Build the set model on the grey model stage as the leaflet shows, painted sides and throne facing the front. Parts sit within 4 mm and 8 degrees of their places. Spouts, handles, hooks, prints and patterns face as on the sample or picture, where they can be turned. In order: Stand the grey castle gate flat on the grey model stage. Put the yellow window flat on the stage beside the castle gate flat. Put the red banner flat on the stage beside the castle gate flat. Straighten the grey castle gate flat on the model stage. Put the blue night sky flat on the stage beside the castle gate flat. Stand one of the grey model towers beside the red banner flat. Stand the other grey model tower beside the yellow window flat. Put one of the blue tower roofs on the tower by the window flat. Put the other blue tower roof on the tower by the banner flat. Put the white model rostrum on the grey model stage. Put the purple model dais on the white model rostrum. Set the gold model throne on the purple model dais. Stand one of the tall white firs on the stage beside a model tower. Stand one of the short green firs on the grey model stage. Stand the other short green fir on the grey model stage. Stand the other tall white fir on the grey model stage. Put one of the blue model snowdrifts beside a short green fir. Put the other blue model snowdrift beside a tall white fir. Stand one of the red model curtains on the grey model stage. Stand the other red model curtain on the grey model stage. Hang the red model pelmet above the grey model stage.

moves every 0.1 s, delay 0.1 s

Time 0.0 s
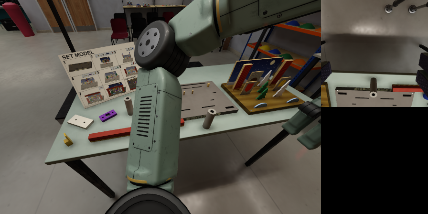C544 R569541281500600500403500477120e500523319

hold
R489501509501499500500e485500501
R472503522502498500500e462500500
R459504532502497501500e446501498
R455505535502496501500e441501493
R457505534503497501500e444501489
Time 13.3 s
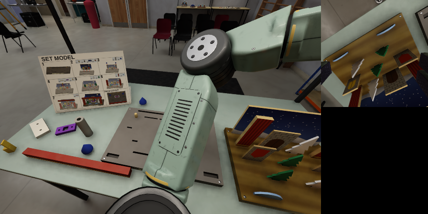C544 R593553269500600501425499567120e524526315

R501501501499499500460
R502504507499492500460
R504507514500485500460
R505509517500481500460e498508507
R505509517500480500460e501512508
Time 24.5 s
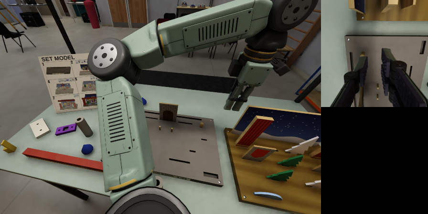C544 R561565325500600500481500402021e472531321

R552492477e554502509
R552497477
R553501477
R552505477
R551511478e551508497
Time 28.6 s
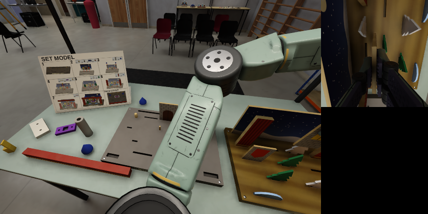C544 R615568301501600501481501402005e529533317

R444493506
R444493503
R444493502499500501500e451503510
R444495501
R443497501
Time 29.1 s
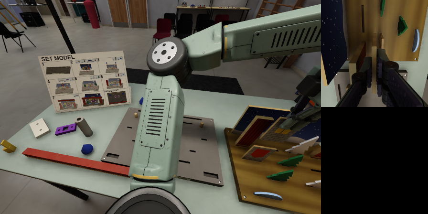C544 R586564304501600501481501402005e503532324

R443502500
R444506500
R445509501
R445510503
R445511505e443512486
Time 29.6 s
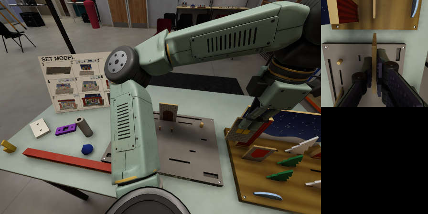C544 R557566305501600500481501402005e475538325

R445511507e437504475
R445511509e437503468
R446510512e441504464
R449511517e446504460
R449511521e451505458
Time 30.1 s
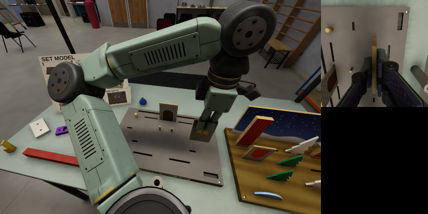C544 R529571309501600500481500402005e445542313

R452511525e460505460
R454510531e467502461
R458510536e476501468
R462510539e484499475
R466511543e491497483
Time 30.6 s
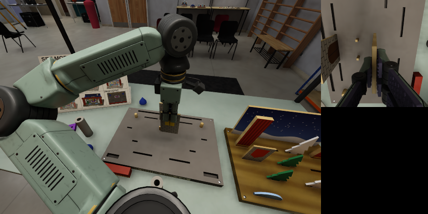C544 R505576323501600499481499402005e424544293

R469511547
R473512549
R478515547
R484522539
R491526526
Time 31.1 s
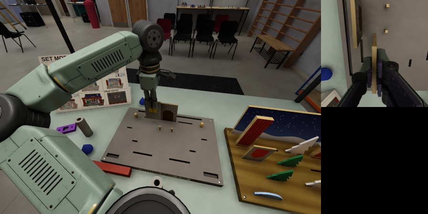C544 R489583346501600499481499402005e422547291

R497519514
hold
R501500501
hold
R500501501
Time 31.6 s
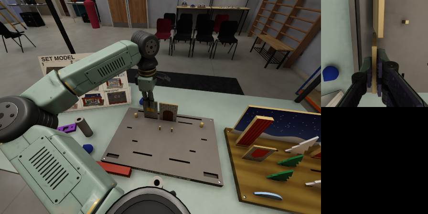C544 R487590353500600500481500402005e422551294

R501503501
R501504501
R500505500
R500505500
R500505500
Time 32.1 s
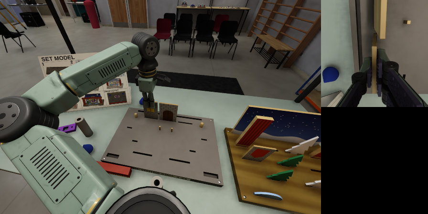C544 R487591353500600500481500402005e422552294

R500505500
hold
hold
hold
R500504500
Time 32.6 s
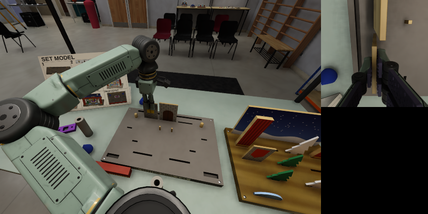C544 R487593353500600500481500402005e422553294

R500508500
R500507500
hold
hold
R500501500500500500510
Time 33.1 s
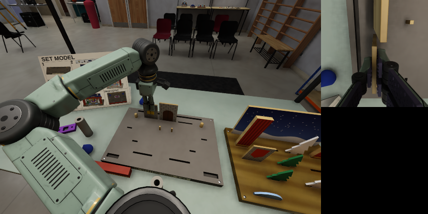C544 R487595353500600500481500402005e421554294

R500501500500500500508
hold
hold
hold
hold
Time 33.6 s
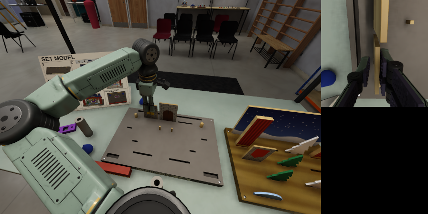C544 R487595353500600500481500402014e421554294

hold
R501478500
R504458498
R515451492
R527459484500500500507
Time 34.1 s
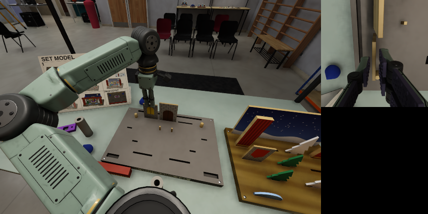C544 R488585352500600500481500402014e423550294

R538470476
R545482471
R547494468
R547501466
R547504465
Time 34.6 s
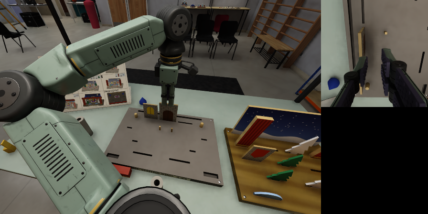C544 R509574339500600500481500402021e431539298

R548504464e523491518
R547503466e526497524
R547504466e531503530
R547504467e536503530
R548503468e542503531
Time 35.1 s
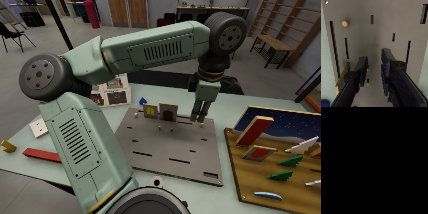C544 R533576321500600500481500402021e444535308

R549503470e547501529
R550503473e552503527
R553504475e557503524
R554504478e560506522
R555505481e562507518
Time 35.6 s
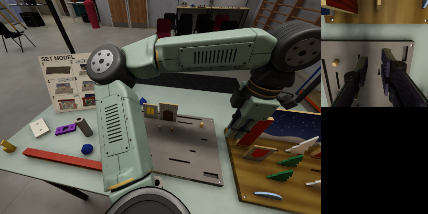C544 R559577306500600500481500402021e469535322

R554508485e558504511
R551518490e551503505
R542528495e539507504
R526537498
R510539500
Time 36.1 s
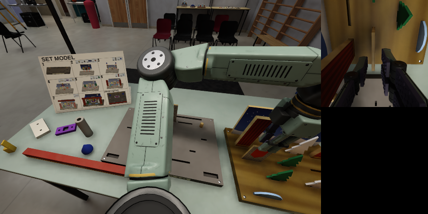C544 R584586300499600500481500402021e498538328

R501527501
hold
hold
hold
hold
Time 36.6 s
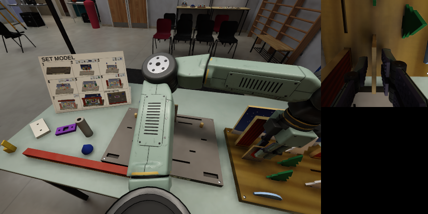C544 R585595300500600500481500402021e500542329

R500500500500501500479
hold
R500500500500500500500
hold
hold
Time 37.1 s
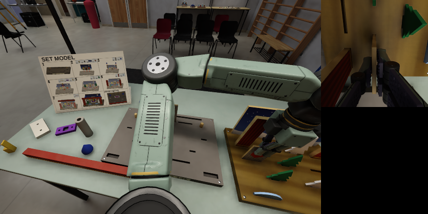C544 R585595300500600500481500402005e500542329

hold
hold
hold
hold
hold
R500490500
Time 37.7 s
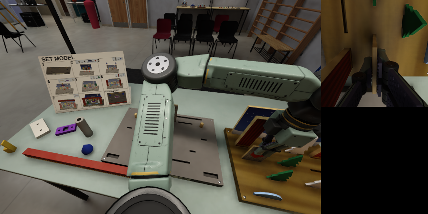C544 R585595300500600500481500402005e499542329

R497479501
R484473503
R469476506
R456484513
R450491520
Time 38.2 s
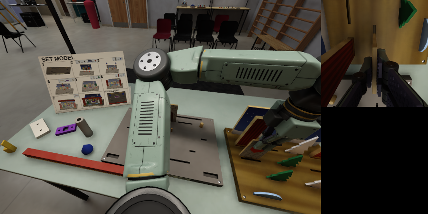C544 R578586301501600500481500402005e493539328

R450496528
R453497534
R457498539
R459498543
R462497545e464503486
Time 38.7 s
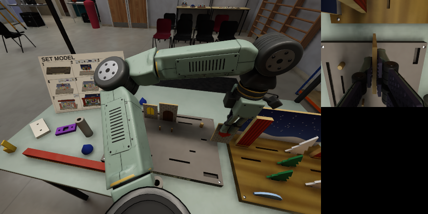C544 R554583316501600500481500402005e467545326

R463498546e468499484
R462501546
R464507542e474505487
R470518533e477500486
R478524521e482503490
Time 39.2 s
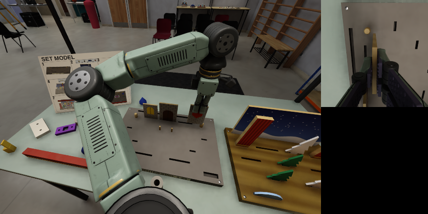C544 R535583339501600499481499402005e450547319

R489518510
hold
R500501500
hold
hold
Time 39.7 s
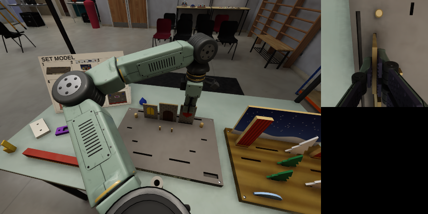C544 R529590345500600500481500402005e445549317

hold
R500502500
R500505499
R499506499
R499505500
R500505500
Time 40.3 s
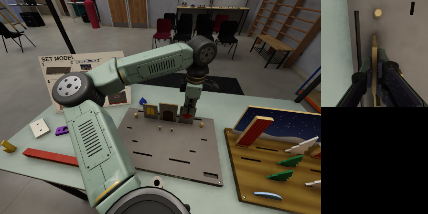C544 R529592344500600500481500402005e445550317

R501505500
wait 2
R500500500
hold
R500501500
R500504500
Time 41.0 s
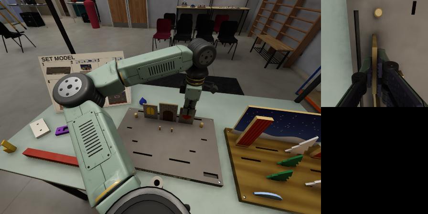C544 R529593344500600500481500402005e445550317

R500508500
hold
R500503500
hold
hold
R500501500500500500510
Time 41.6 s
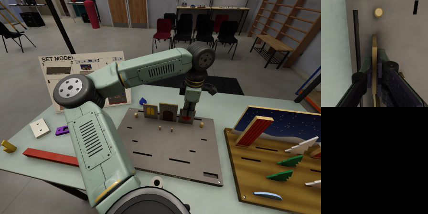C544 R529595344500600500481500402005e444551317

R500501500500500500508
R500500500
hold
hold
hold
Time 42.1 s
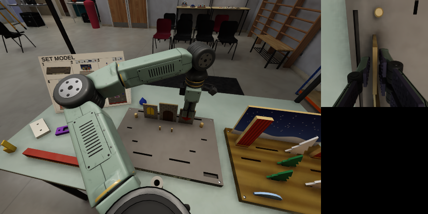C544 R529595344500600500481500402014e444551317

hold
R500482500
R498465500
R489457501
R478462503500500500507
